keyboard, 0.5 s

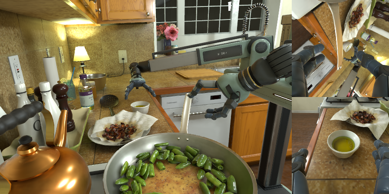R -45 303 976, 13 44 -89, -98 -6 -18, 126, tips 0 -75 146, 12 74 147, -12 74 147. L 163 215 570, -58 59 56, -67 -74 8, 64, tips 0 41 146, 12 -39 147, -12 -39 147. Camera 370, -2 31 95, 100 5 0

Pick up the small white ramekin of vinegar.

R> a4 f10 w3 k2 e2 l2 L> a4 f9 w6 i3 q2
